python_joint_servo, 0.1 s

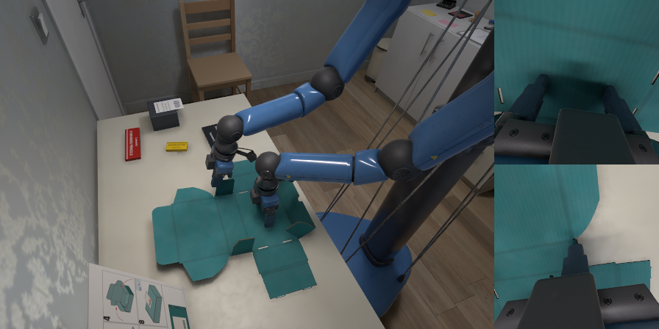R joints -12 25 62 -3 -72 10, 622 -110 79, 24 1 -97, 4 -100 0, 0. L joints -28 20 58 0 -78 30, 486 -5 15, 0 0 -100, 3 -100 0, 84. Torso joints 802. Base. Camera 686 506 825, -18 -66 -73, -97 25 1
right.servo_j([-0.208, 0.433, 1.073, -0.045, -1.265, 0.181])
right.gripper.move(0.000)
left.servo_j([-0.497, 0.354, 1.011, 0.001, -1.367, 0.527])
left.gripper.move(0.084)
torso.move(0.802)
base.move(0.000, 0.000, 0.000)

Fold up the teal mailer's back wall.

right.servo_j([-0.221, 0.316, 1.262, -0.053, -1.294, 0.193])
left.servo_j([-0.494, 0.364, 0.959, 0.002, -1.328, 0.522])
left.gripper.move(0.085)
torso.move(0.800)
